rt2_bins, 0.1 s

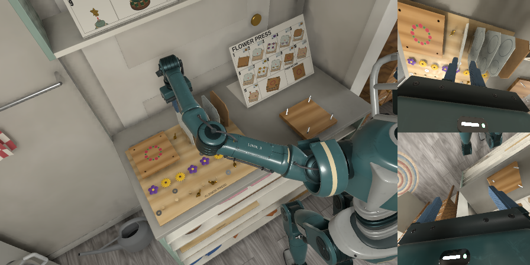R 286 -205 322, 0 0 -100, 0 100 0, 110. L 444 588 214, 1 -1 -100, 36 -93 1, 28. Base. Camera -301 538 980, 62 0 -79, -15 -98 -12

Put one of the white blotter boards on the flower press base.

0 128 128 128 128 128 128 0 128 129 121 128 128 127 214 128 128 128
